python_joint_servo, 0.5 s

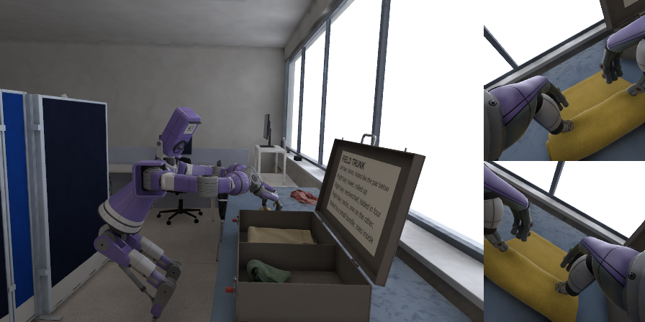R joints 126 35 -94 89 57 -53 63, 683 -77 69, 13 17 -98, 99 9 15, 32, tips 15 24 124, 21 70 125, 4 70 125, -13 71 122. L joints 112 30 -72 86 48 -64 55, 690 57 70, 13 -17 -98, -99 8 -14, 30, tips 15 -24 125, 21 -70 126, 4 -70 126, -13 -70 122. Torso joints 285. Base. Camera 475 -1727 543, 2 99 -12, 100 -2 3
right.servo_j([2.205, 0.614, -1.634, 1.547, 0.996, -0.922, 1.103])
right.gripper.move(0.032)
right.move_thumb(0.015, 0.024, 0.124)
right.move_index(0.021, 0.070, 0.125)
right.move_middle(0.004, 0.070, 0.125)
right.move_ring(-0.013, 0.071, 0.122)
left.servo_j([1.961, 0.519, -1.255, 1.493, 0.845, -1.125, 0.960])
left.gripper.move(0.030)
left.move_thumb(0.015, -0.024, 0.125)
left.move_index(0.021, -0.070, 0.126)
left.move_middle(0.004, -0.070, 0.126)
left.move_ring(-0.013, -0.070, 0.122)
torso.move(0.285)
base.move(0.000, 0.000, 0.000)

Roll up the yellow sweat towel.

right.servo_j([2.200, 0.707, -1.626, 1.771, 0.793, -0.963, 1.279])
right.gripper.move(0.035)
right.move_thumb(0.015, 0.022, 0.124)
right.move_index(0.021, 0.072, 0.125)
right.move_middle(0.004, 0.072, 0.125)
right.move_ring(-0.013, 0.072, 0.122)
left.servo_j([1.945, 0.609, -1.274, 1.720, 0.708, -1.146, 1.110])
left.gripper.move(0.034)
left.move_thumb(0.015, -0.022, 0.125)
left.move_index(0.021, -0.071, 0.126)
left.move_middle(0.004, -0.071, 0.126)
left.move_ring(-0.013, -0.071, 0.122)
